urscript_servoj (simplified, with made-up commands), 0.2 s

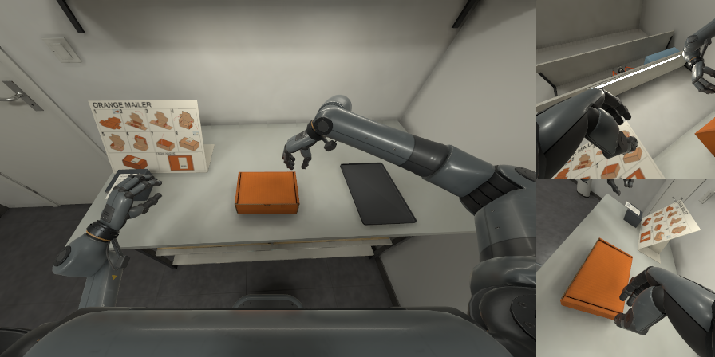R joints 55 57 -54 108 85 -68 -19, 551 -105 976, -4 -17 -98, 25 95 -18, 24, tips 16 27 124, 25 67 125, 6 67 125, -14 67 121. L joints -32 15 18 110 -45 50 73, 425 334 1005, 81 -42 -42, -38 17 -91, 33, tips 17 -24 123, 26 -72 125, 6 -74 124, -15 -72 121. Torso joints 697. Base. Head 0 52. Camera 125 0 1445, 62 0 -79, 0 -100 0
right: servoj([0.9561, 0.9947, -0.9453, 1.8816, 1.4845, -1.1832, -0.3288])
right: rq_move(192)
right: set_thumb([0.016, 0.027, 0.124])
right: set_index([0.025, 0.067, 0.125])
right: set_middle([0.006, 0.067, 0.125])
right: set_ring([-0.014, 0.067, 0.121])
left: servoj([-0.5660, 0.2610, 0.3104, 1.9252, -0.7776, 0.8706, 1.2723])
left: rq_move(168)
left: set_thumb([0.017, -0.024, 0.123])
left: set_index([0.026, -0.072, 0.125])
left: set_middle([0.006, -0.074, 0.124])
left: set_ring([-0.015, -0.072, 0.121])
set_torso([0.697])
set_base([0.000, 0.000, 0.0000])
set_head([-0.0013, 0.9079])

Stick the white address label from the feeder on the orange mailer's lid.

right: servoj([0.9539, 0.9984, -0.9436, 1.8856, 1.4856, -1.1824, -0.3291])
right: set_thumb([0.017, 0.027, 0.124])
right: set_index([0.025, 0.067, 0.124])
left: servoj([-0.5383, 0.2497, 0.3965, 1.8366, -0.6930, 0.9300, 1.2109])
left: rq_move(184)
left: set_thumb([0.017, -0.026, 0.123])
left: set_index([0.026, -0.069, 0.124])
left: set_middle([0.006, -0.072, 0.124])
left: set_ring([-0.015, -0.070, 0.121])
set_base([0.000, 0.000, 0.0002])
set_head([-0.0019, 0.9069])
